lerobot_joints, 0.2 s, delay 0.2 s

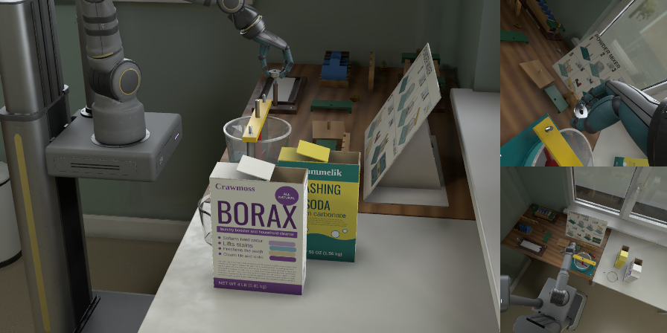R joints -59 -17 -50 118 -15 37 3, 454 46 240, 0 0 -100, 98 22 0, 21, tips 12 22 104, 18 57 105, 3 55 105. Torso joints 485. Base. Camera 692 -1731 821, -15 89 -42, 99 16 -1
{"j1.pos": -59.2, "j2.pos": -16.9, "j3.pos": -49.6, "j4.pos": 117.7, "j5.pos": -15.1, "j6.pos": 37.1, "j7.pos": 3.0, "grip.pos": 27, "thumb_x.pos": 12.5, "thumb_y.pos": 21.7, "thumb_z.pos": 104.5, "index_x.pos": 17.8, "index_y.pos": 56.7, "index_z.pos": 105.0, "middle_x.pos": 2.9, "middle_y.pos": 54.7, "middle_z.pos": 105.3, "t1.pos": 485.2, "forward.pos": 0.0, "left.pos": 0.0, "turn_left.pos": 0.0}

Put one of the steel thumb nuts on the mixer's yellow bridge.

{"j1.pos": -61.1, "j2.pos": -24.2, "j3.pos": -51.5, "j4.pos": 124.7, "j5.pos": -15.4, "j6.pos": 35.2, "j7.pos": -6.7, "grip.pos": 7, "thumb_x.pos": 13.6, "thumb_y.pos": 35.0, "thumb_z.pos": 101.2, "index_x.pos": 17.3, "index_y.pos": 48.5, "index_z.pos": 102.8, "middle_x.pos": 3.2, "middle_y.pos": 50.4, "middle_z.pos": 104.0, "t1.pos": 485.2, "forward.pos": 0.0, "left.pos": 0.1, "turn_left.pos": 0.0}
